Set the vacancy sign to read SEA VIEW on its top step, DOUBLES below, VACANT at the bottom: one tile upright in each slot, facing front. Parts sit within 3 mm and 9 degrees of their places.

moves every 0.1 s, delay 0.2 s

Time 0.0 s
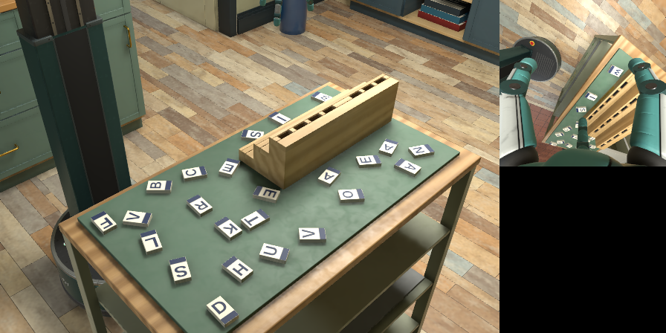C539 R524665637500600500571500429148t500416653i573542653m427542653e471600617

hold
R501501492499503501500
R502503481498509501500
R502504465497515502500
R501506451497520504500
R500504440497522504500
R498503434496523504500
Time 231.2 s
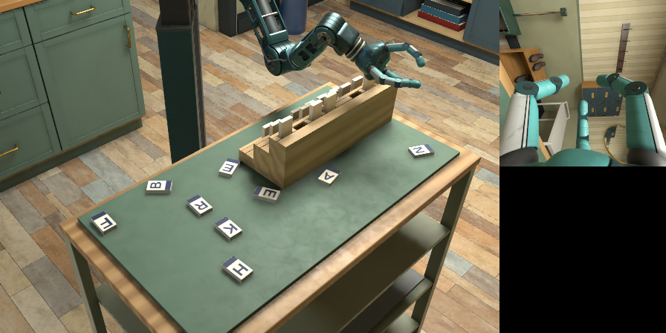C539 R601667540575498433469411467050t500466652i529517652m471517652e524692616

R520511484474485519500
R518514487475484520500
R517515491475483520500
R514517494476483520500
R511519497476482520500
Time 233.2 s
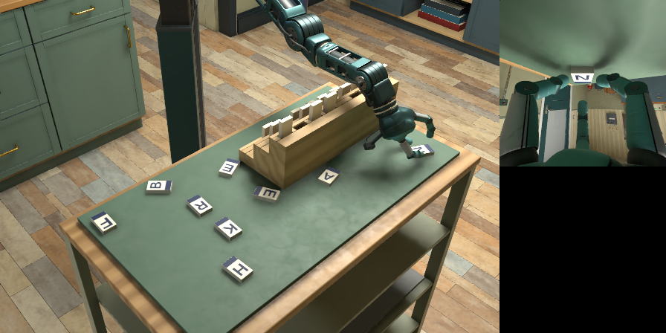C539 R612720544568571520510465593050t500466652i529517652m471517652e536667603

R500500500
hold
hold
hold
hold
R500499500t500505500i496498500m505497500
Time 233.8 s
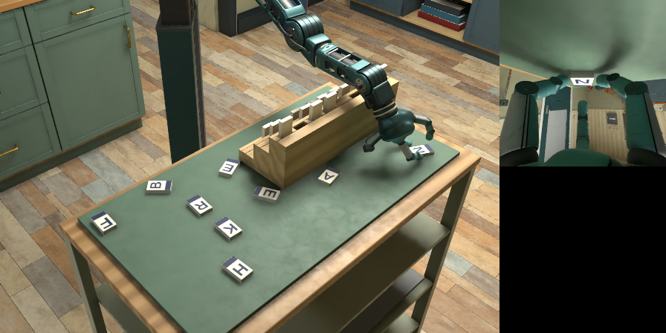C539 R612720544568570519510465593050t500466652i529517652m471517652e536667603

R500499500500499501500t500510500i491495500m509495500
Rt500511500i490494500m510494500
Rt500511500i490494500m510494500
Rt500504499i495497498m506496498
Rt500511495i485491492m515491492
R500501500t500519489i475486484m522488485
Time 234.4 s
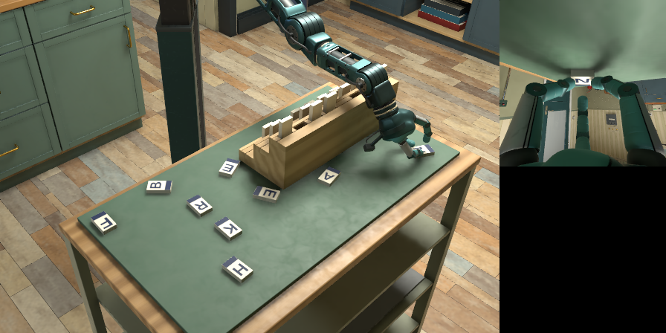C539 R612719544568571520510465593028t500477653i521512653m483510652e537665602

Rt500518491i476486486m517490489
Rt500512495i484491492m501499500
Rt500510496i486492493m492505506
hold
R500494500m496502502
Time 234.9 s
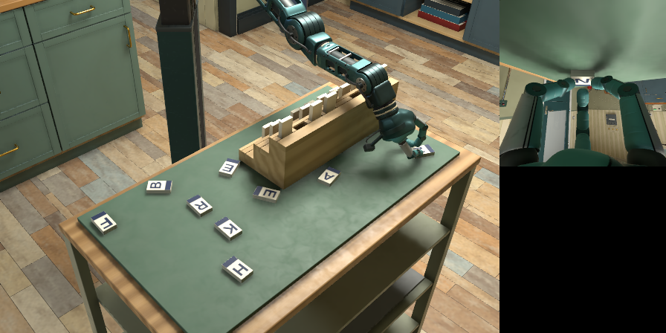C539 R612719544568571520510465593017t500477652i521512653m497502644e537665602

R500484500
R500469497501503498500
R498457492503507494500
R495448488507511490500
R492442486511515486500
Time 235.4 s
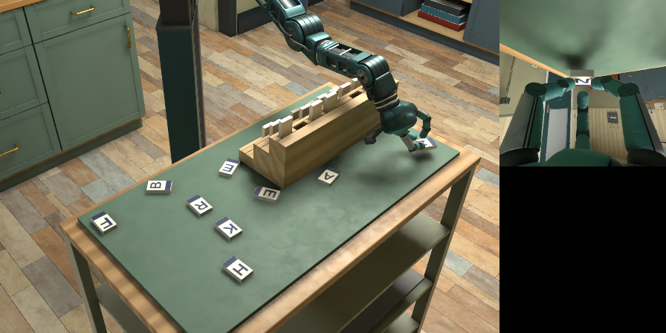C539 R612708542571568518513463592020t500477652i521512652m493504646e536667602

R488442486514519483500
R484445489516521482500t500512495i484491492m502499499
R480452492518522481500t500515493i481489489m505497497
R478460495519521481500t500517492i478487487m507496495
R476468497519520481500t500520490i475486485m508495494
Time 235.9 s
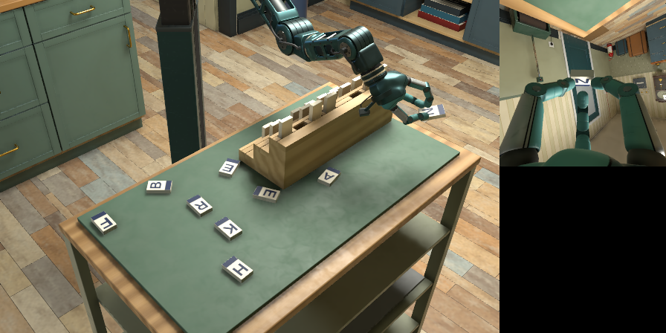C539 R605679536591542504527436572019t500477652i521512652m494503645e528670600

R475474499520520481500t500522488i472484482m508495494
R472480501521519480500t500524487i470483480m508496495
R470484503521518480500m505497497
R468487505521518480500m502499499
R466489506522518480500
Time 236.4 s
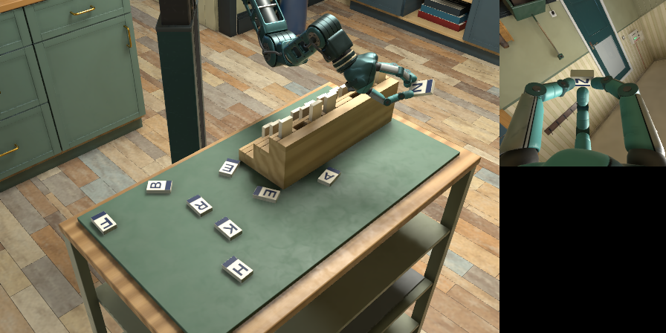C539 R592665535597512479519408534018t500477652i521512652m505497638e518681602

R464491507523517480500
R462493508523516481500
R461496509523516481500
R460498510524516481500
R459500511525516481500
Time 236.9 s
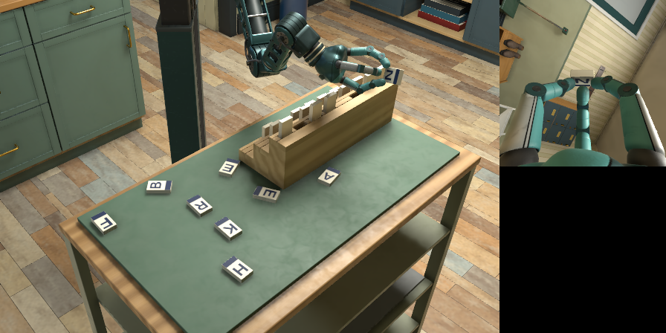C539 R572661538587495450490401492019t500477652i521512652m506497638e508693609

R458501511525515481500
R457503512525515482500
R457506512525515482500
R458508513525514483500
R458511514526514483500
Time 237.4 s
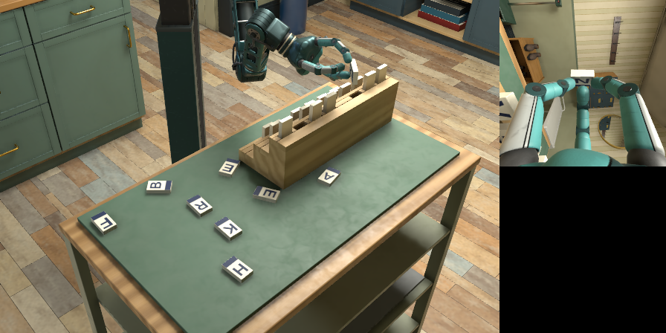C539 R550662543568498426453422459019t500477652i521512652m506497638e497702618

R460514514527514484500t500522489i472484482m497502503
R462517514528514484500t500524487i470483479m499500501
R464520514528513485500
R467524515528512486500t500519491i476486486m496502503
R471527515529511486500t500512494i484490491m489506507
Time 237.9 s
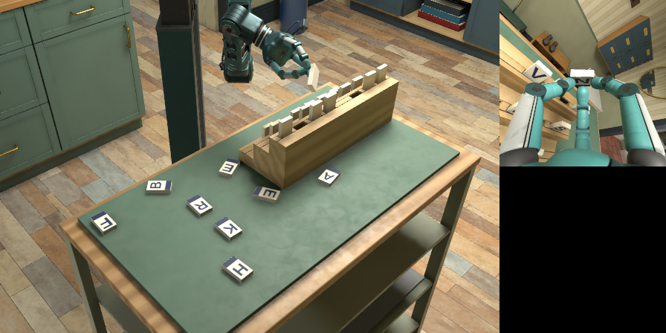C539 R529670550550521416424463446018t500477652i521512652m504498639e489707625

R476530515530511486500t500510496i486492493m487507508
R482533515531509487500
R488537514531507488500m496502502
R494539513531506489500
R498539512529505490500
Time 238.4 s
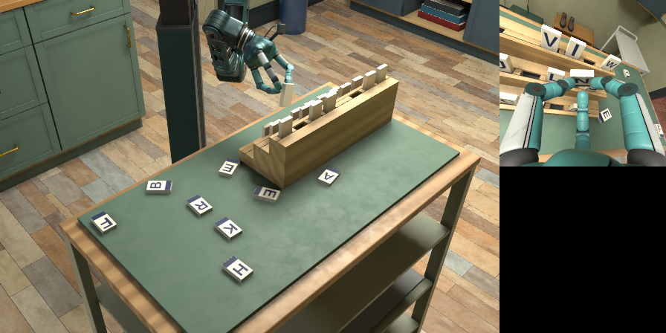C539 R517687558545553428412511453020t500477652i520512652m492504647e484710632

R500536509523504493500
R501531505515502496500
R501522502508501498500
hold
R500502500
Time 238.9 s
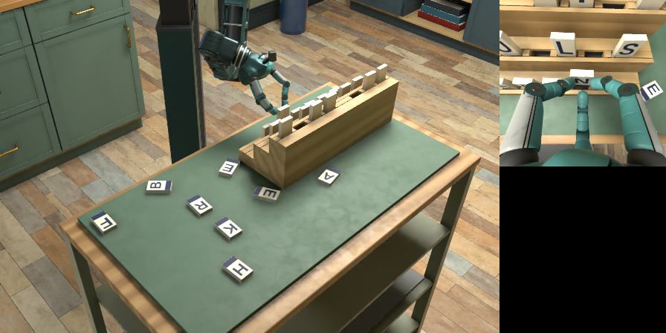C539 R517705562548571448412535467020t500477652i520512652m492504647e484712637

hold
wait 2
R499502500499498500500
R499504500499497500500
R499506500
R500507500
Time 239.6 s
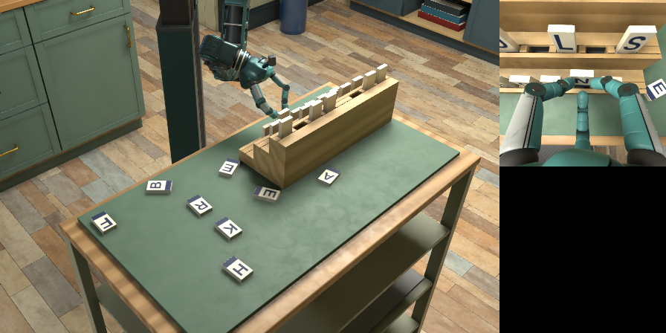C539 R517706562549570449413535465020t500477652i520512652m492504647e484712637

R500508500
R500509501
R499509501
R499507501
R499504501
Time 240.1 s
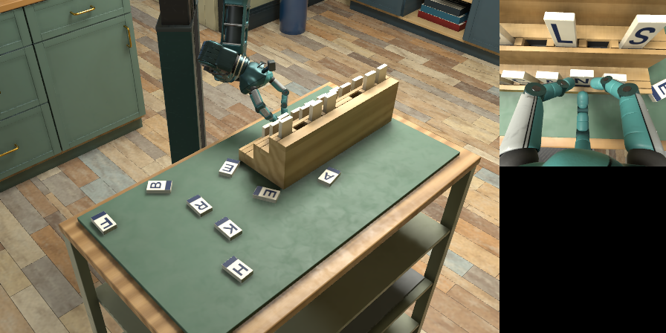C539 R516710563549570449413535464020t500477652i520512652m492504647e485713639

hold
R500501500t500513494i485491492m502499498
Rt500515493i482489490m505497497
Rt500512495i485491493m501499499
Rt500507496i491495495m495503502
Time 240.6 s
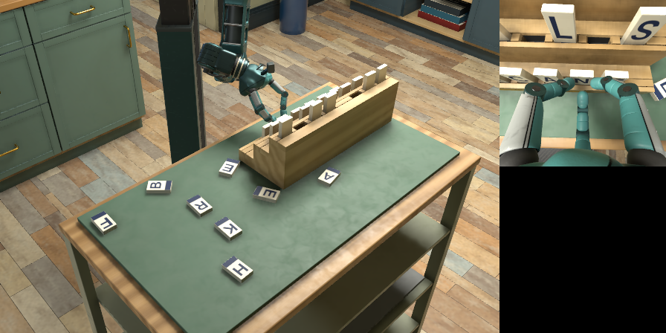C539 R516711563549570449413535464019t500476652i520512652m494503645e485713640

Rt500497499i501500499m483510506
Rt500491500i508505500m478513507
Rt500490501i510506501m481511506
hold
Ri504502501m495503501
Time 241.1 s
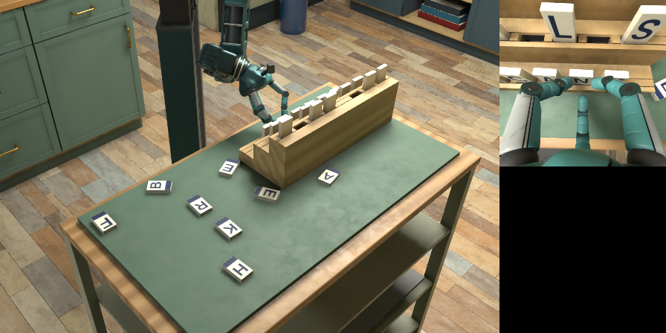C539 R516711563549570449413535465042t500469652i525515652m476514652e485713640

Rt500499500
hold
hold
hold
hold
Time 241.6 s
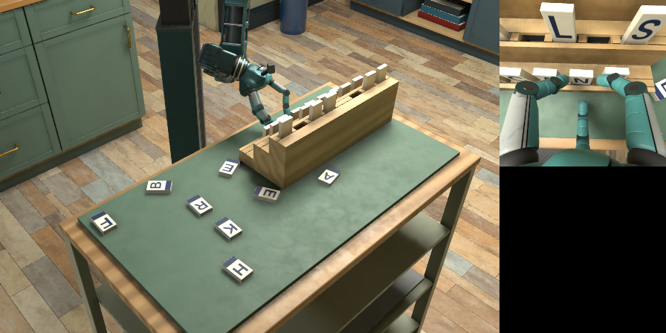C539 R516711563549570449413535465051t500466652i529517653m471517653e485713640

R494494507
R489487513499499501500
R490477520494499502500
R497471523490498503500
R514471521489495503500
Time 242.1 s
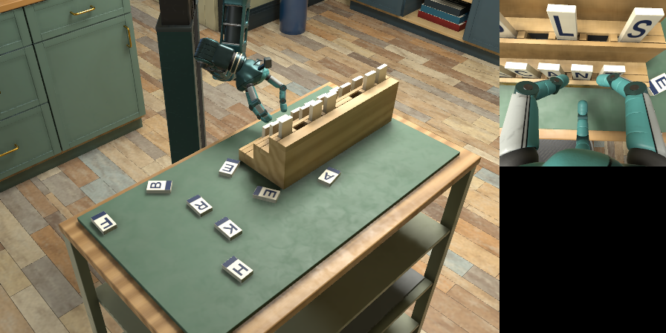C539 R513706567549569447413533463051t500466652i529517653m471517653e484713641

R529475514490491503500
R532481509492490502500
R524487505495492501500
R513493503
hold
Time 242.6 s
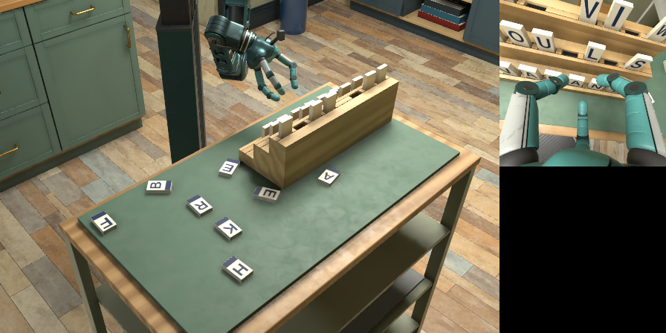C539 R524694574553562443418522448051t500466652i529517653m471517653e486713640

hold
R500500500499500500500
hold
hold
hold
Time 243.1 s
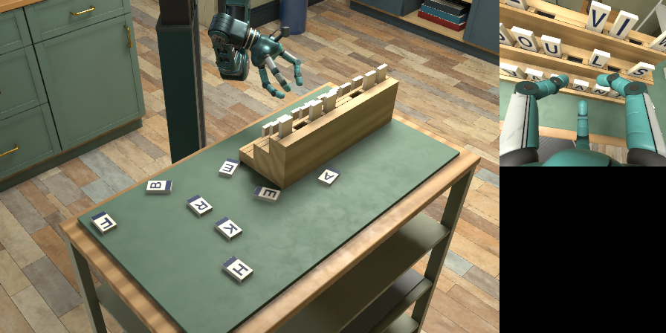C539 R525694575554562442418521447051t500466652i529517653m471517653e486713640

B500500496
B500500490
B500500483
B500500476
R499500499 B500500469
B500500462
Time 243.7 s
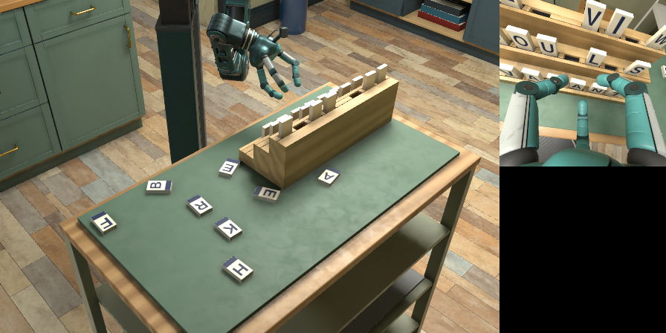C539 R522694573552562441416521449051t500466652i529517653m471517653e485713639

R499500500 B500500456
B500500450
B500500445
B500500439
B500500434
